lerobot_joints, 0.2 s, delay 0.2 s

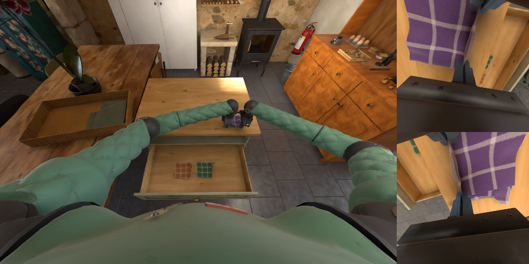R joints 43 49 -67 95 58 -75 -43, 737 -316 801, 6 3 -100, 100 -6 5, 3. L joints 53 4 -80 73 51 -81 -26, 745 -211 799, 5 -4 -100, -100 6 -5, 2. Torso joints 853. Base. Head 0 55. Camera 138 -6 1600, 57 0 -82, 0 -100 0
{"right_j1.pos": 42.7, "right_j2.pos": 49.1, "right_j3.pos": -66.7, "right_j4.pos": 95.4, "right_j5.pos": 57.8, "right_j6.pos": -74.9, "right_j7.pos": -43.4, "right_grip.pos": 2, "left_j1.pos": 53.0, "left_j2.pos": 4.3, "left_j3.pos": -80.3, "left_j4.pos": 73.2, "left_j5.pos": 50.8, "left_j6.pos": -81.5, "left_j7.pos": -26.0, "left_grip.pos": 2, "t1.pos": 852.5, "forward.pos": 0.0, "left.pos": 0.0, "turn_left.pos": 0.0, "pan.pos": 0.1, "tilt.pos": 54.9}

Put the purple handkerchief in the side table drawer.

{"right_j1.pos": 44.2, "right_j2.pos": 49.8, "right_j3.pos": -65.8, "right_j4.pos": 97.2, "right_j5.pos": 59.2, "right_j6.pos": -77.3, "right_j7.pos": -43.1, "right_grip.pos": 0, "left_j1.pos": 54.4, "left_j2.pos": 4.8, "left_j3.pos": -79.3, "left_j4.pos": 75.5, "left_j5.pos": 51.4, "left_j6.pos": -83.8, "left_j7.pos": -25.3, "left_grip.pos": 0, "t1.pos": 852.6, "forward.pos": 0.0, "left.pos": 0.0, "turn_left.pos": 0.0, "pan.pos": 0.1, "tilt.pos": 54.9}
